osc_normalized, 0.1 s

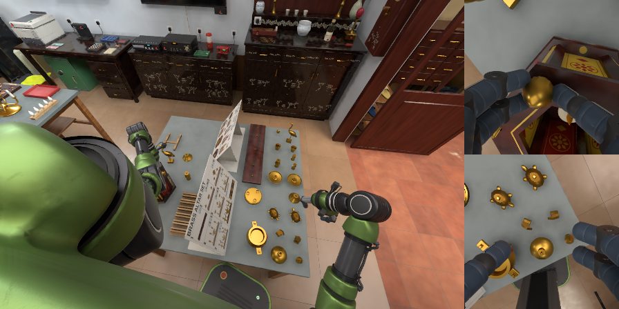R 463 -127 1146, 17 -2 -99, -9 -100 0, 53, tips 0 -36 145, 12 35 146, -12 34 146. L 411 682 981, 9 19 -98, -36 -91 -21, 17, tips 0 17 146, 12 -18 146, -12 -16 146. Base. Head 28 53. Camera 99 37 1820, 53 28 -80, 47 -88 0

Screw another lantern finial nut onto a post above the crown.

[0.000, 0.000, 0.000, 0.000, 0.000, 0.000, 0.15, 0.000, 0.000, 0.000, 0.000, 0.000, 0.000, 0.000, 0.000, 0.000, 0.001, 0.004, -0.001, 0.001, -0.002, -0.324, 0.97, 0.000, 0.000, 0.000, 0.000, 0.000, 0.000, 0.000, 0.000, 0.000, 0.000, 0.000, 0.000, 0.000, 0.000]
